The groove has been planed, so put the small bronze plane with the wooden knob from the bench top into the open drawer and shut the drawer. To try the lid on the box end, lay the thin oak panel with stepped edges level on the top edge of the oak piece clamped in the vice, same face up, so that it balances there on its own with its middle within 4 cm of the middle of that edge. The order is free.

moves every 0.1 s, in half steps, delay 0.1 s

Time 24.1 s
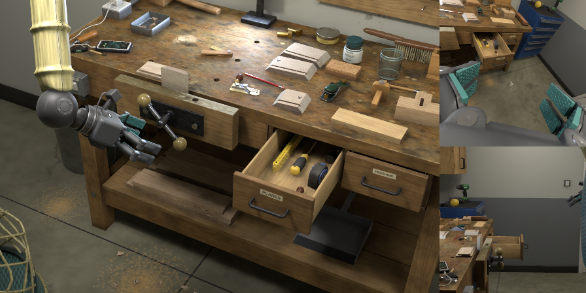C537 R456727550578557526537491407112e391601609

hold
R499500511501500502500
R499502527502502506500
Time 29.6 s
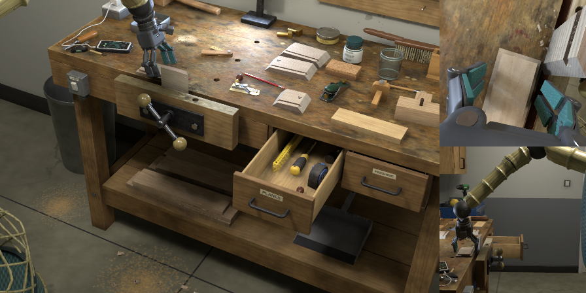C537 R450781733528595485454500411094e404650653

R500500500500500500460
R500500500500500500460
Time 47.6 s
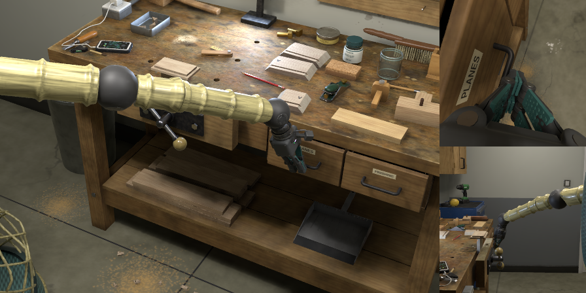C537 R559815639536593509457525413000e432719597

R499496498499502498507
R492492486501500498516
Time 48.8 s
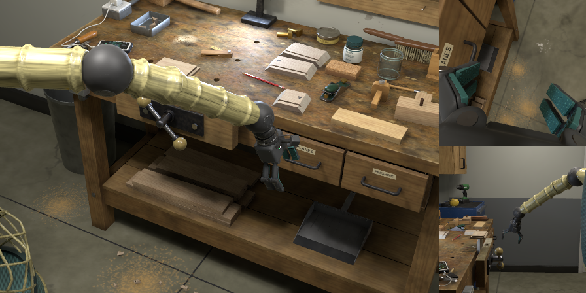C537 R546802616538592509457526414112e433686563

R498500501
hold
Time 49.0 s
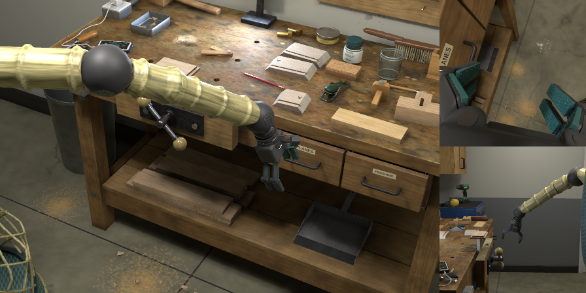C537 R546803615538592509457526414112e433686562

hold
hold
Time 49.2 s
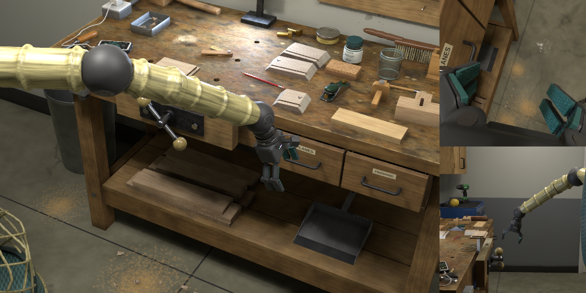C537 R546803615538592509457526414112e433686562

hold
R500500500
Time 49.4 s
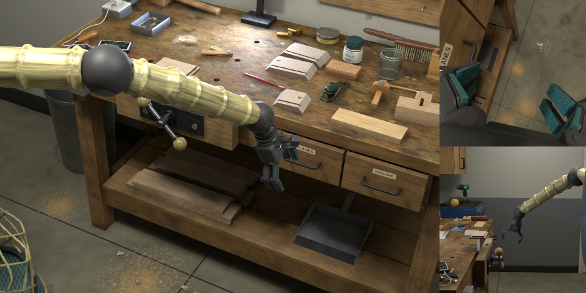C537 R546803615538592509457526414112e433686562

hold
hold
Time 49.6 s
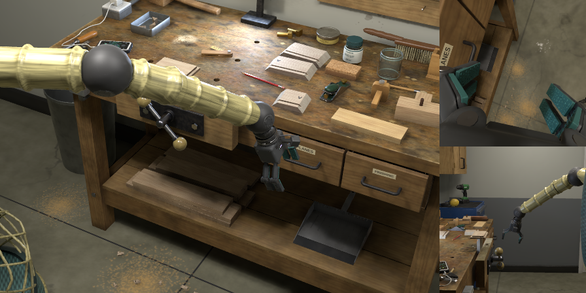C537 R546803615538592509457526414112e433686562

hold
hold
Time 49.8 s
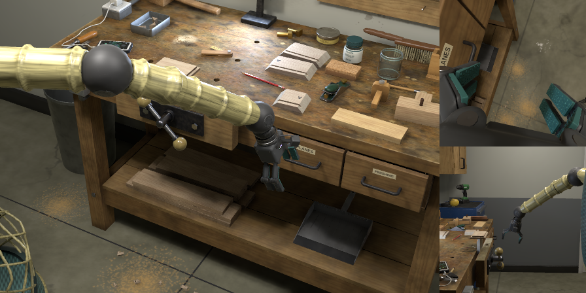C537 R546803615538592509457526414112e433686562

hold
hold
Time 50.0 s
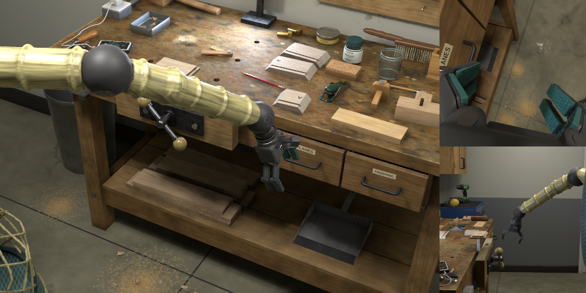C537 R546803615538592509457526414112e433686562

hold
hold
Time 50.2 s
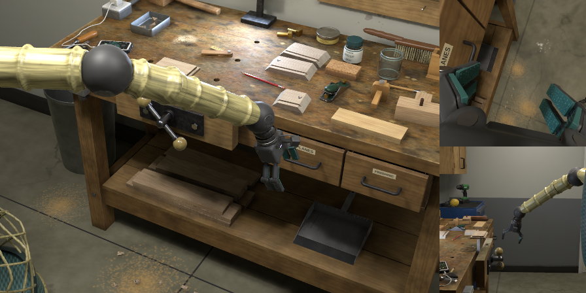C537 R546803615538592509457526414112e433686562

done
